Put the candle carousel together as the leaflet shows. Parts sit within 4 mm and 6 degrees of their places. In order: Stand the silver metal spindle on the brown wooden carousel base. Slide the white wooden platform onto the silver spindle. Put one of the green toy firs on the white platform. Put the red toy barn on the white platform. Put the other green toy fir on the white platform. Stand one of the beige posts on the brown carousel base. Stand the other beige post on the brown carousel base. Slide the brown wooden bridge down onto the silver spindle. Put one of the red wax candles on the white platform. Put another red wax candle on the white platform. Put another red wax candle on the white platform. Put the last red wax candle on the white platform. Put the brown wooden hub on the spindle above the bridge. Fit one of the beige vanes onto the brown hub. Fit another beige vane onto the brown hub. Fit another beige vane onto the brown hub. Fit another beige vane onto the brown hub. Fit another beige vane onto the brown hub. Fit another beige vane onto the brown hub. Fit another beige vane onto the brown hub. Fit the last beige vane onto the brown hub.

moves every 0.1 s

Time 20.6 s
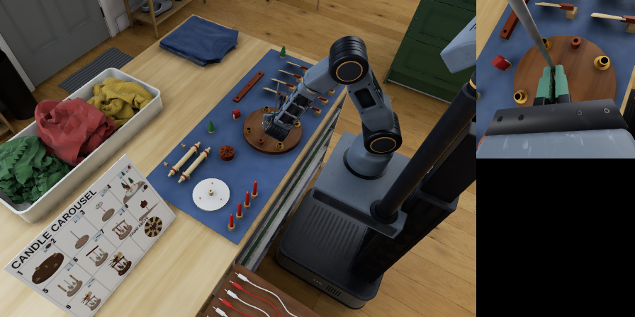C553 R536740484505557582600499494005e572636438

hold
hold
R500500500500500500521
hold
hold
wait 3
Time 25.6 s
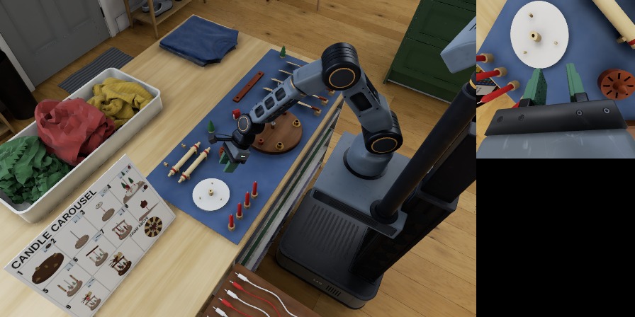C553 R488745425456585471460511591034e567640436

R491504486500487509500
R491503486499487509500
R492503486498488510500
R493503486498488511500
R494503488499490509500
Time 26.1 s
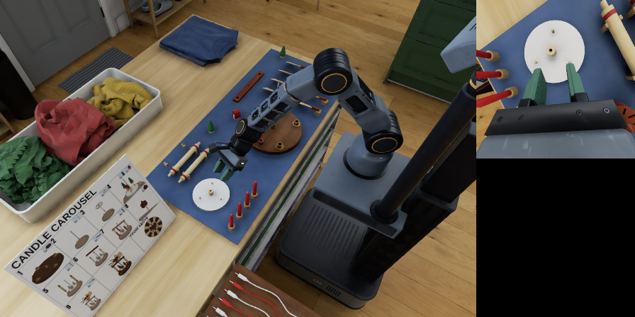C553 R484747418451577459440504580034e562644435

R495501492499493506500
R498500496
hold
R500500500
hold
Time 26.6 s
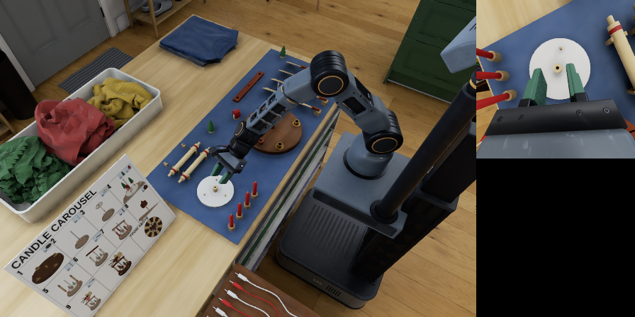C553 R482748415449573454434500575034e561645435

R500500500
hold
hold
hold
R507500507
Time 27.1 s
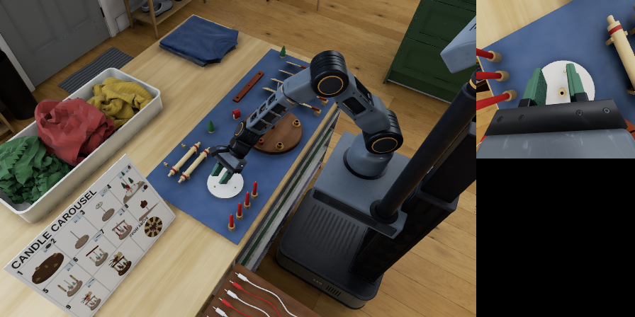C553 R482748415449573454434500575034e561645435

R515500514
R521500521
R523501524
R521501521
R515500515
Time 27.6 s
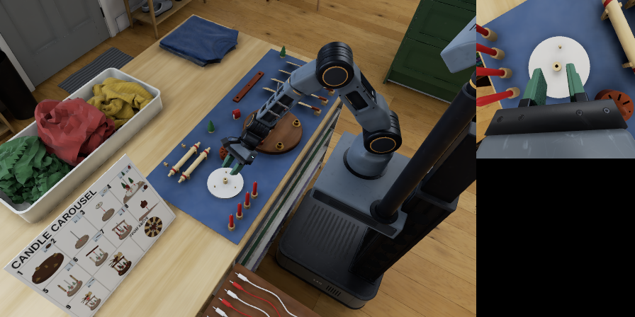C553 R493748425449572454434500575034e565642440

R508500507
hold
hold
hold
R494508495
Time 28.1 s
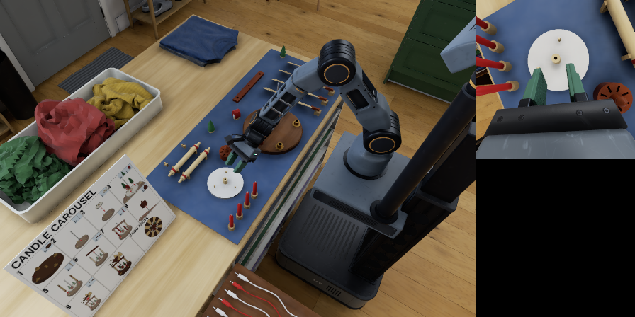C553 R495748427449573454434500575034e566641441

R489516490
R486520488500499500500
R487519488
R489516490
R492511493
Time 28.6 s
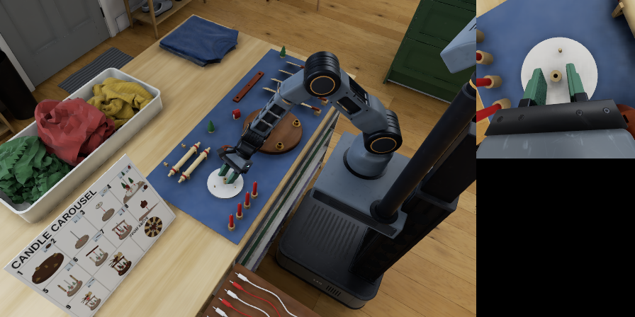C553 R488757421449573454433500574034e558649439

R496505496
hold
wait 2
R500500501500500500466
hold
hold
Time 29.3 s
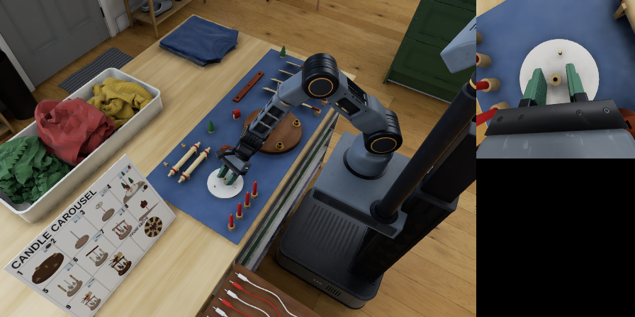C553 R487759421449573454433500574029e556650439

hold
hold
hold
hold
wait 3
R501489501
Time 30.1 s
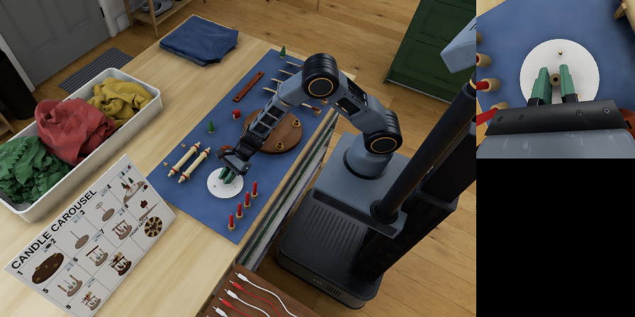C553 R487759421449573454433500574016e556650439

R501477504500501499500
R504470514500505497500
R506469525499508495500
R508470533498510493500
R509471537498512492500
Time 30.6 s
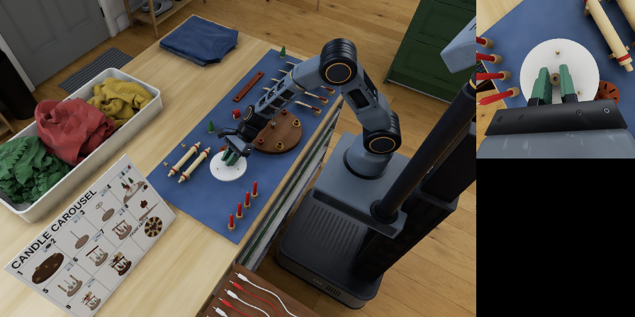C553 R490742432450576459444507582016e567640441

R510471539498514492500
R511471539499515492500
R512470538500516493500
R512469536501516494500
R512470533502516494500
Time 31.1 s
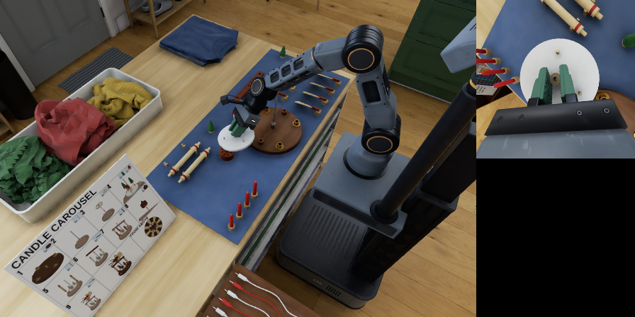C553 R497726453450582473471513595016e582632444

R511471531503516495500
R511471530503516495500
R512472529504516495500
R511472527504517495500
R510473525504517496500
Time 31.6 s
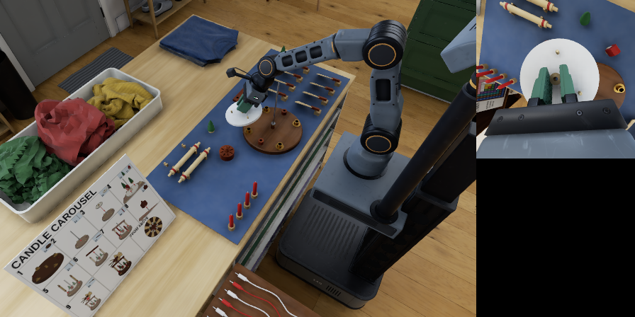C553 R503710468453588494503508600016e594627441

R509475522504518497500
R509479519503518499500
R507480516503518500500
R505483513503518500500
R504485511502518501500
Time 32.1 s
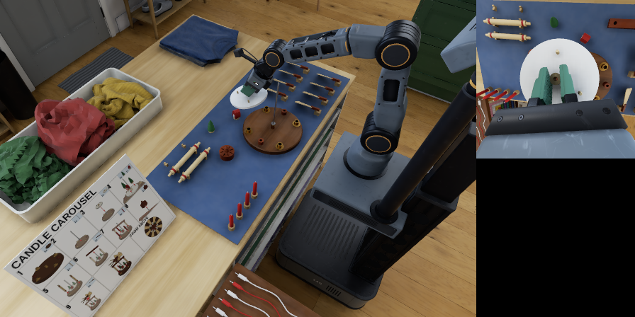C553 R507700477455588513533503594016e601625438

R504486509502519502500
R504488507503518502500
R503490506503518503500
R503491505503518503500
R503492504503517503500
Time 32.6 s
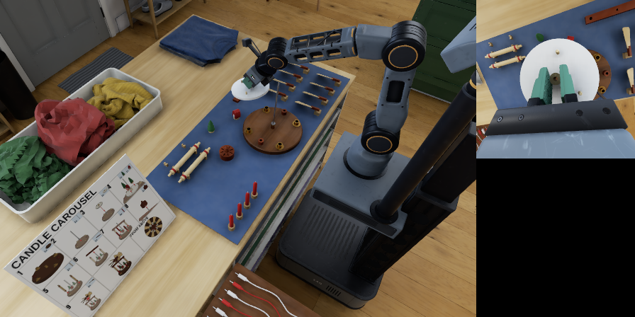C553 R509693481460585535566500575016e604624436

R502492503504517503500
R502493503504518503500
R502493502504518503500
R502494501504518503500
R502494500505518503500
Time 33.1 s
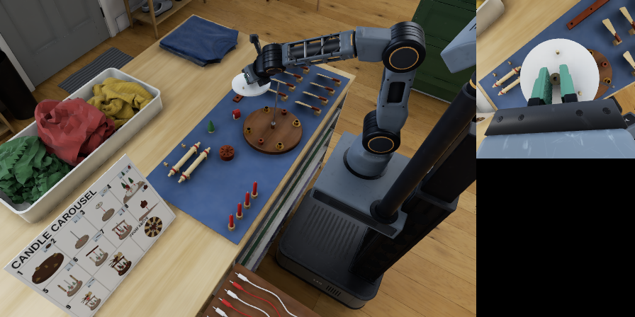C553 R510690482470579554587499549016e603624435

R502495500505517503500
R502496500505517502500
R502496500505516502500
R501496499504512502500
R501497499503509501500
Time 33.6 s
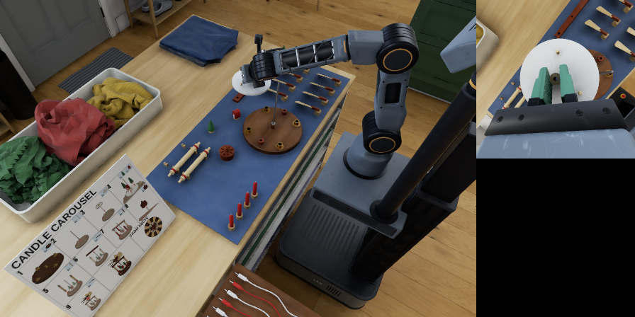C553 R511687482484573567597500523016e599625435

hold
hold
R501500501500500500500
hold
R500500500
hold
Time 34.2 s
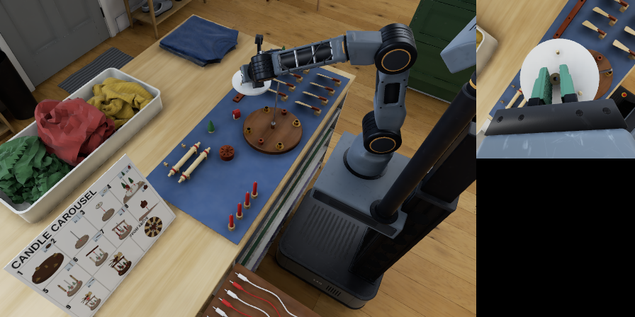C553 R511687482486572568598499521016e598625435

R503497500
R508493501
R511490502
R511489503
R508492502
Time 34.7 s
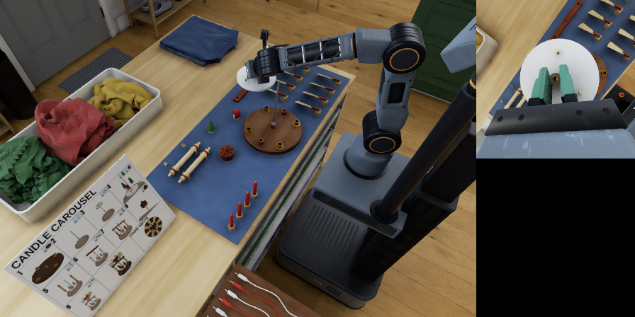C553 R516683483486572568598500521016e602624434

hold
hold
hold
R509503502500502500500
R519506505500503500500
